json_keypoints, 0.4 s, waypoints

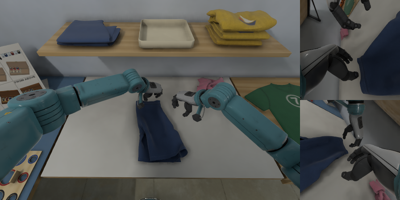R 502 -137 98, 5 4 -100, 81 58 6, 42, tips 15 18 124, 21 75 126, 4 75 125. L 597 -8 77, 28 15 -95, -46 89 0, 42, tips 15 -18 124, 21 -75 125, 4 -75 125. Base. Head 0 50. Camera 130 0 605, 65 0 -76, 0 -100 0
{"right": {"points": [496.0, -142.0, 218.1, 476.6, -154.9, 96.3, 527.2, -119.0, 100.3], "thumb": [14.7, 18.0, 124.1], "index": [21.0, 75.4, 125.6], "middle": [4.0, 75.1, 125.3]}, "left": {"points": [563.5, -25.5, 191.0, 582.6, 19.7, 77.2, 611.2, -35.5, 77.1], "thumb": [15.1, -18.1, 124.1], "index": [21.1, -75.3, 125.2], "middle": [4.2, -75.5, 125.1]}, "base": [0.0, 0.0, 0.000], "head": [-0.001, 0.867]}

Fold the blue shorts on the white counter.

{"right": {"points": [563.1, -83.8, 204.2, 538.4, -97.9, 83.5, 592.6, -66.9, 84.9], "thumb": [14.8, 17.8, 124.1], "index": [21.0, 75.1, 125.6], "middle": [4.1, 75.2, 125.3]}, "left": {"points": [597.9, 37.6, 194.1, 580.6, 68.1, 75.2, 629.9, 29.8, 74.6], "thumb": [15.2, -18.0, 124.1], "index": [21.0, -75.4, 125.2], "middle": [4.2, -75.5, 125.0]}, "base": [0.0, 0.1, 0.000], "head": [-0.001, 0.864]}
